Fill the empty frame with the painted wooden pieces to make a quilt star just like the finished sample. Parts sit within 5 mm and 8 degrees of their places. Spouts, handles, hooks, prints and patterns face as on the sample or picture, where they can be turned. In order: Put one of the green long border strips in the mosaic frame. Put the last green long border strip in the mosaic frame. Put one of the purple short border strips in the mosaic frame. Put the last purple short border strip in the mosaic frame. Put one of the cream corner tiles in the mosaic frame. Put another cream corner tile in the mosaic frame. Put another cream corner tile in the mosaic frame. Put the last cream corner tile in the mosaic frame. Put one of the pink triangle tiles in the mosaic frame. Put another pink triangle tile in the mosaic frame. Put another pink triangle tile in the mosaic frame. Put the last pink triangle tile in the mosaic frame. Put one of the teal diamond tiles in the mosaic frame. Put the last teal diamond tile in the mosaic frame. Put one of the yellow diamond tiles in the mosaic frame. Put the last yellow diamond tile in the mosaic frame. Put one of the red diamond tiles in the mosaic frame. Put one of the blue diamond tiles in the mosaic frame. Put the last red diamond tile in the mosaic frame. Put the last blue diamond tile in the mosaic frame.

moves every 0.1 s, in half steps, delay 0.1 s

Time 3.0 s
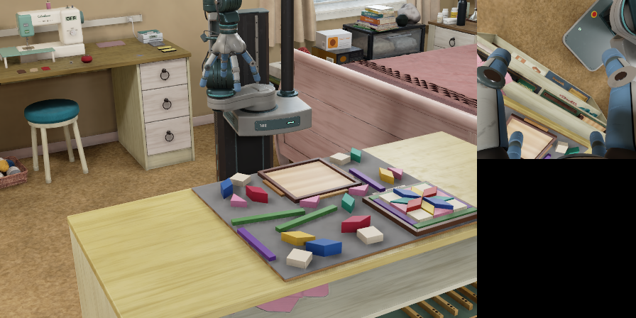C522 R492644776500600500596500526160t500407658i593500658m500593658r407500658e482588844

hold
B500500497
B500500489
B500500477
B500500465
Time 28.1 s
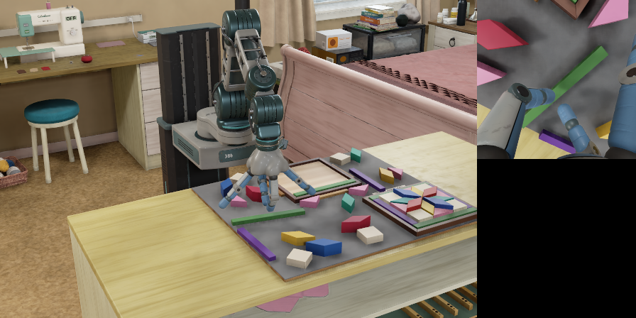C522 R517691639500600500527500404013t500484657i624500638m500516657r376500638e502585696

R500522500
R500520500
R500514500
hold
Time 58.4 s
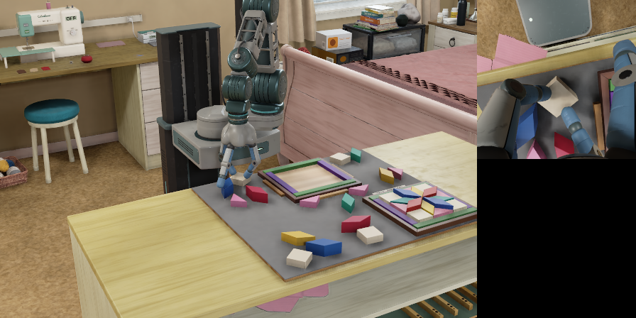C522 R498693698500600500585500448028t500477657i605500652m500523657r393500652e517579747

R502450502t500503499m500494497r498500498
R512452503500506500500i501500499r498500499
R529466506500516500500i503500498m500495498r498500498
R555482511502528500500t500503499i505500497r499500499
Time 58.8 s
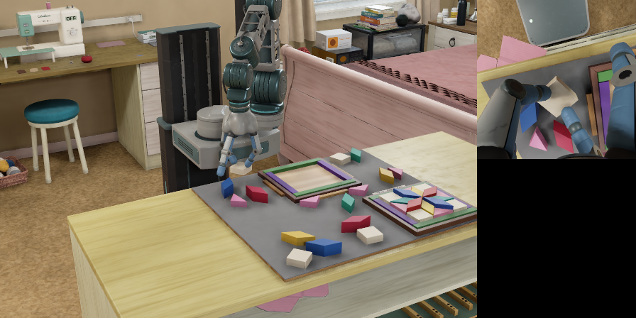C522 R500684698500600499584500445028t500476657i603500653m500523657r391500650e520579754

R580494517502540500500r496500497
R598500520500550500500i504500498
R602500521500552500500i503500498m500496498r499500499
R590502518500546498500
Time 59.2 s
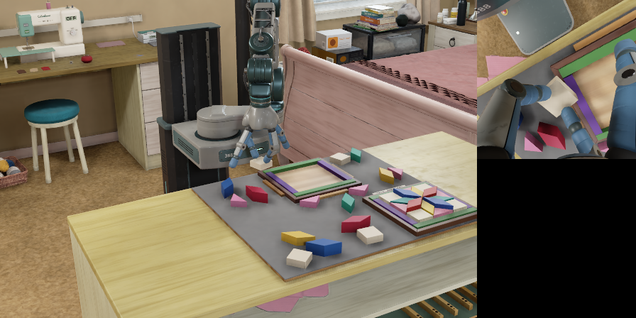C522 R517683702499600500563501422028t500477657i608500650m500523657r387500648e521579762

R569508514500536498500i502500499
R543518508500522498500t500502499r501500501
R520526504500510498500
R506524501
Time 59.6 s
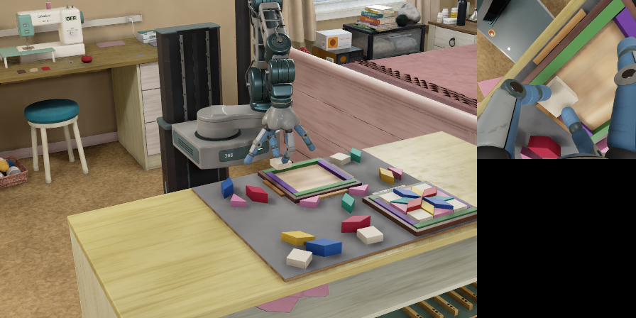C522 R530685705499600500544500410028t500477657i610500649m500523657r389500648e522579764

R500516498i501500499r499500499
Rr497500498
hold
Rr499500499
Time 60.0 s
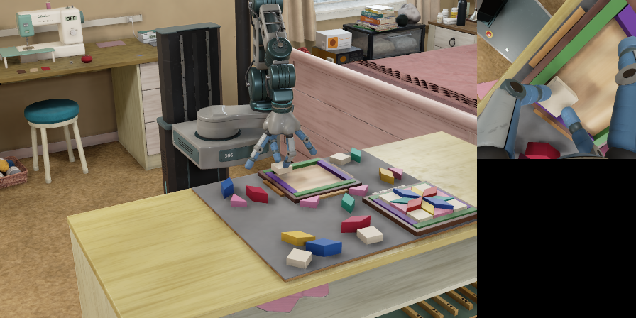C522 R530688705500600500544500410028t500476657i611500648m500523657r387500647e522579761

Rr498500498
R500500500
Rr501500501
R500502500
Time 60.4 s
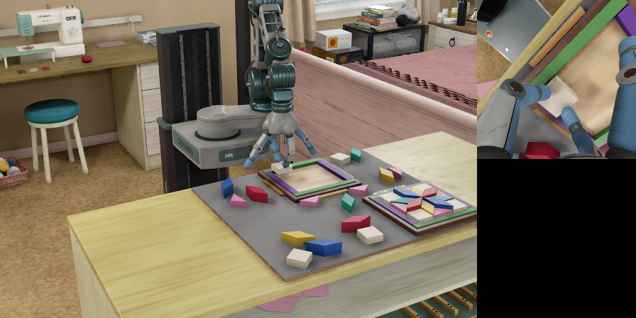C522 R530688705500600500544500410028t500476657i611500648m500523657r385500646e522579761

R500506500
R500512500r499500499
R500516500r496500497
R500518500e503506492
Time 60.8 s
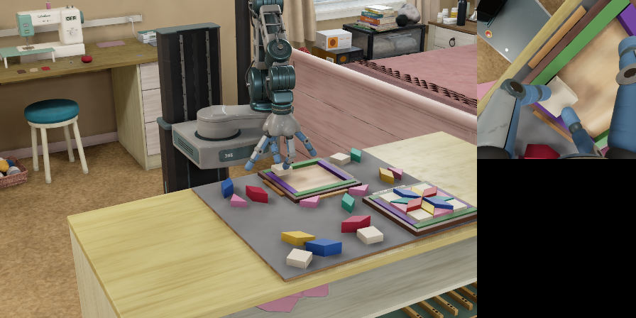C522 R530690705500600500544500410028t500476657i611500648m500523657r386500647e522579760

R498516500r500500499e501506492
R496508502r500500499e500502496
R496504500r501500501e498500498
Rr504500503e496502502
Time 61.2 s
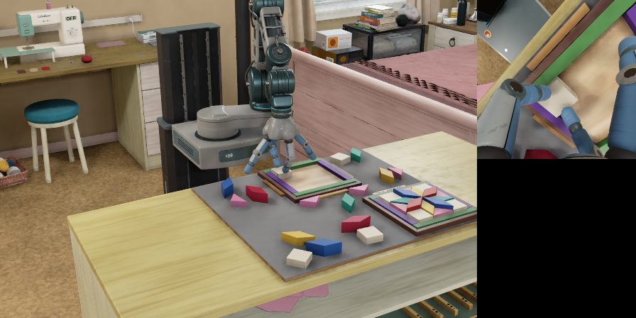C522 R530692705500600500544500410028t500476657i611500648m500523657r385500645e522580758

Ri501500499m500497499r503500502
Rt500499500i506500496m500499500r498500498
Rt500497500i510500493m500503500r491500492
Rt500496500i511500491m500504500r490500492
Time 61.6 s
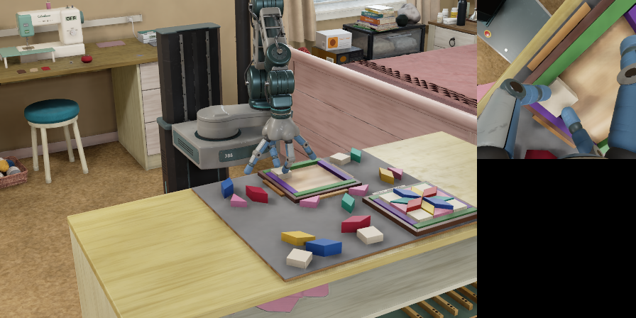C522 R529693705500600500544500410028t500476657i615500646m500523657r385500646e522580759

hold
hold
Rr498500499
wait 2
R498492500
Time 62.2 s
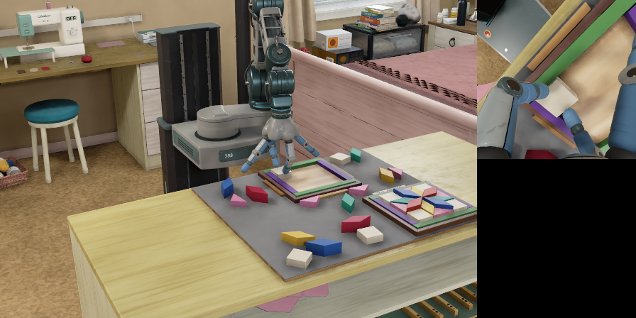C522 R529693705500600500544500410036t500473657i624500638m500527657r376500638e522580759

R500482502
R510474505500498500500
R525474514500496500500
R551484528500492500500
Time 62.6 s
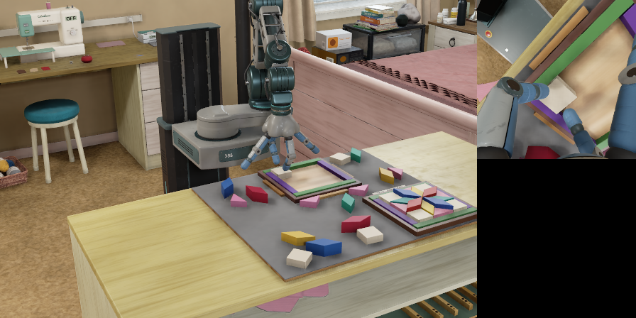C522 R530689705500600500544500410036t500472657i624500638m500527657r376500638e522579761

R574494542500486500500
R593500552500482500500
R601500558500482500500
R605500559500482498500
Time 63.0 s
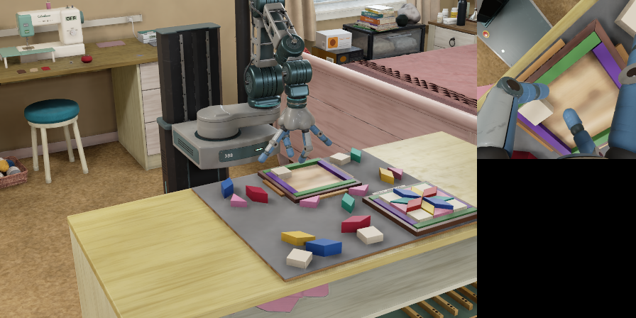C522 R544687713500600500552500415036t500472657i624500638m500527657r376500638e523579767

R605500559502482498500
R603500558502482498500
R597500554500482500500
R578502544500486498500
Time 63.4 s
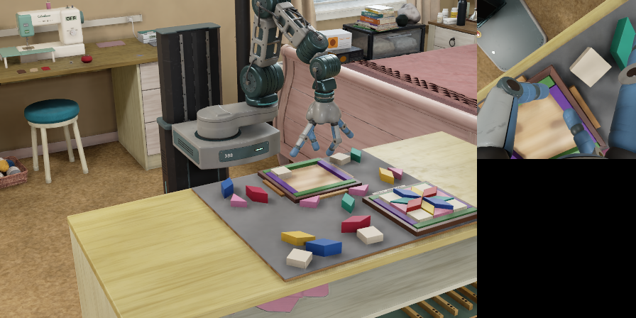C522 R566687726499600500562500422036t500472657i624500638m500527657r376500638e527580769

R555506531500490498500
R529508516
R510508505
hold
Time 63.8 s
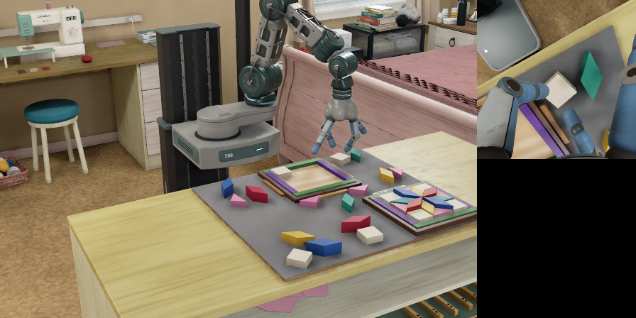C522 R578688733499600500568500427036t500472657i624500638m500527657r376500638e532582769

hold
hold
hold
R498504500
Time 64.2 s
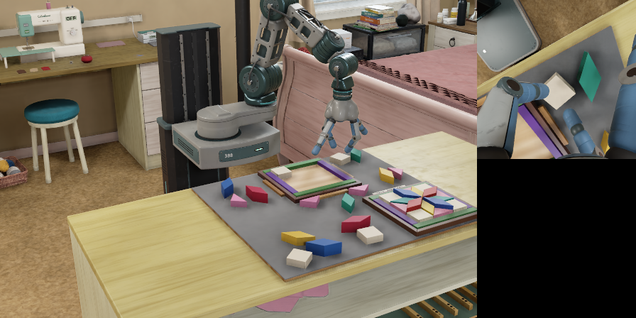C522 R579689733500600500568500427036t500472657i624500638m500527657r376500638e532582769

R498508500
R500518500500498500500
R500524500
R500520500
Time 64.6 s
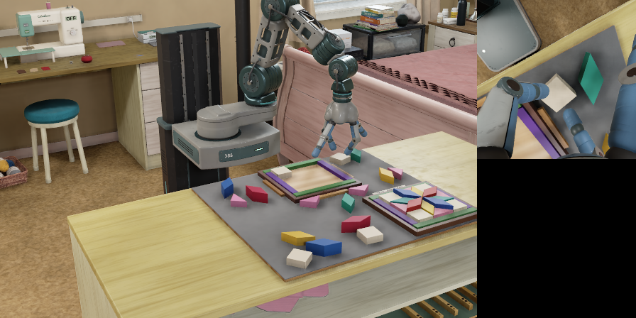C522 R579692733500600500569500427036t500472657i624500638m500527657r376500638e533582768

R498512500
hold
hold
hold
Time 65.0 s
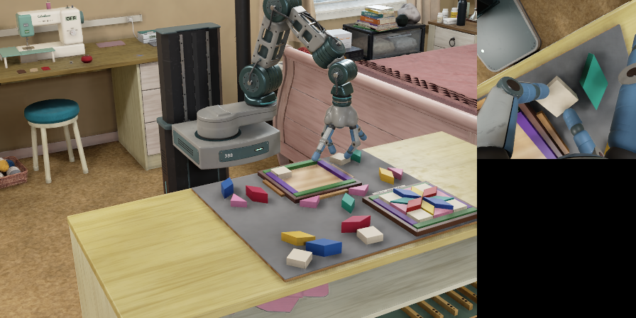C522 R578694733500600500569500427036t500472657i624500638m500527657r376500638e535582767

R500500500t500504500m500496500
hold
Rt500504500m500496500
Rt500504500m500496500
Rt500504500m500496500
Rt500501499m500498499
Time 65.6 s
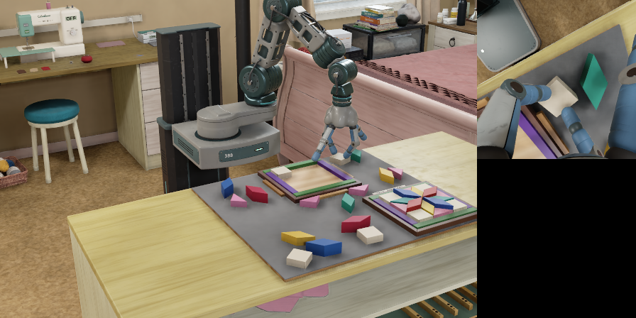C522 R579694733500600500569500427028t500477658i624500638m500524658r376500638e535582767

Rt500503498i498500502m500493497r502500502
Rt500506496i494500505m500488494r506500505
Rt500507496i493500506r507500506
R500500500t500507497i493500506r507500506
Ri493500505r507500505
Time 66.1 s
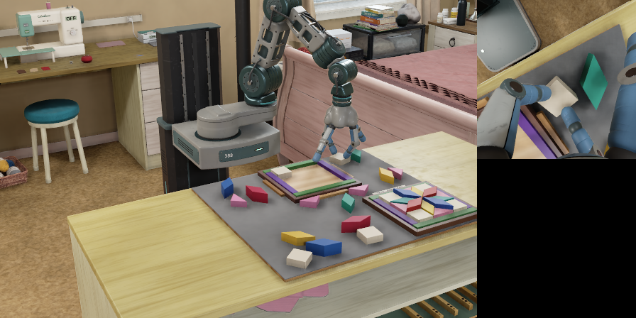C522 R579694733500600500569500427028t500477657i618500643m500523657r382500643e535582767

Ri493500505r507500505
Ri493500505r507500505
R500498500i493500505m500489495r507500505
R500492500t500506498i493500505m500491496r507500505
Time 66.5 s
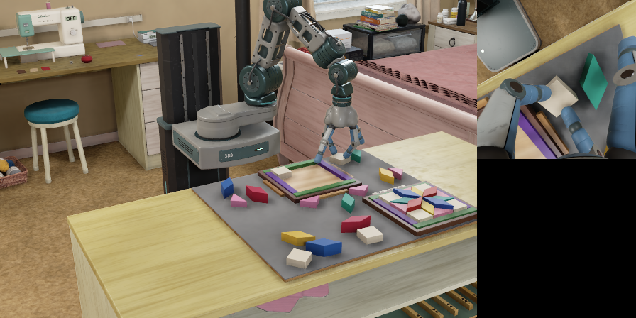C522 R579694733500600500569500427028t500476657i610500649m500523657r390500649e535583767

R500480500t500505499i496500502m500493497r504500503
R498462500t500504498i501500499m500494497r499500499
R496448498500502500500t500504498i504500497r494500496
R487452489502506500500t500503499i501500499m500495498r493500495
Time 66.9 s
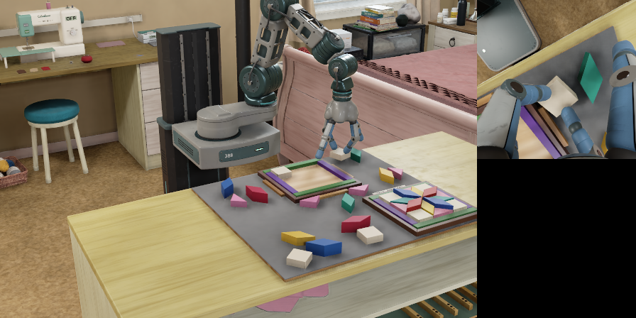C522 R578688733500600499569500427028t500477657i606500652m500523657r393500652e532582769

R472468478502510500500r494500496
R447486462500520500500i499500500m500495498r496500497
R428496450500528500500i501500499r497500498
R421500444500530500500i502500499m500496498r497500498
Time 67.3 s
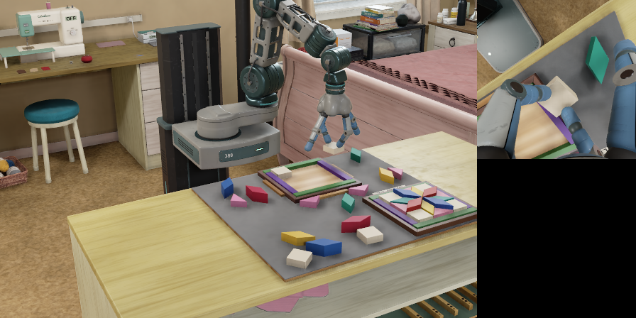C522 R571683728501600500560500420028t500477657i607500651m500523657r387500647e527580771

R425502448500528502500i503500498
R447508464500520502500
R468516479500512502500t500502499i502500499r499500499
R487516489
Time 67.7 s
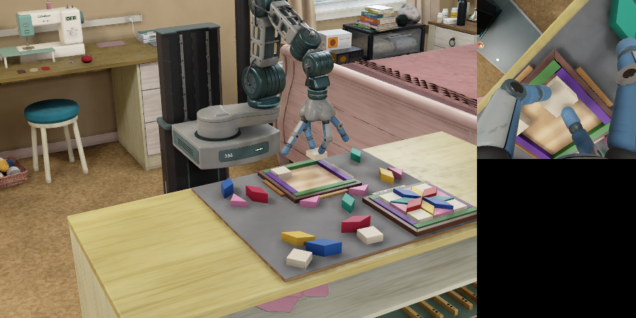C522 R557684718501600500546500411028t500477657i610500649m500524657r385500646e523579769

R496512496r499500499
R500506500
R500502502
hold
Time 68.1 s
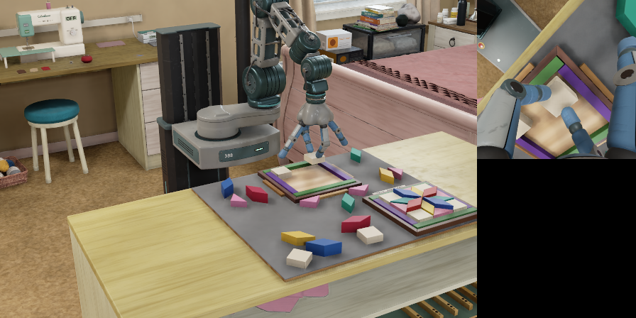C522 R556686718500600500545500411028t500476657i611500649m500523657r384500645e524579767

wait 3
R500502500
R500508500
R500514500
R500520500e510506495
